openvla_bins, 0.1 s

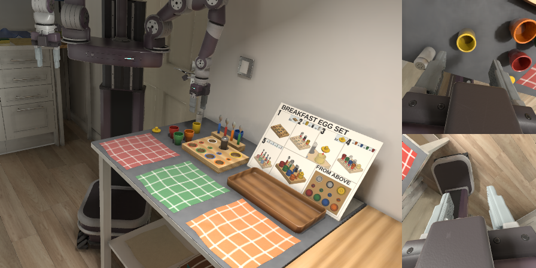R -607 -279 1301, -10 90 42, -99 -7 -10, 55. L -16 -125 1578, -12 90 41, -64 25 -73, 70. Base. Camera 1474, 11 -90 -42

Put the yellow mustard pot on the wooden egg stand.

128 128 128 128 128 128 150 127 137 133 128 128 128 189 128 128 128
